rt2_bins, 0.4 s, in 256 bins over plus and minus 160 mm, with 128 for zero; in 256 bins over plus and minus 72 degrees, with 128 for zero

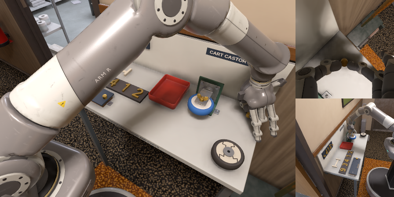R 589 -508 19, 10 -17 -98, -86 -52 1, 12, tips 0 -20 158, 30 102 173, 0 16 160, -30 106 171. Base. Camera 26 -304 597, 64 27 -72, 35 -93 -4

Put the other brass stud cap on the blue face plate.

0 128 128 179 128 128 128 255 128 128 128 128 127 129 128 128 128 128 126 129 128 128 128
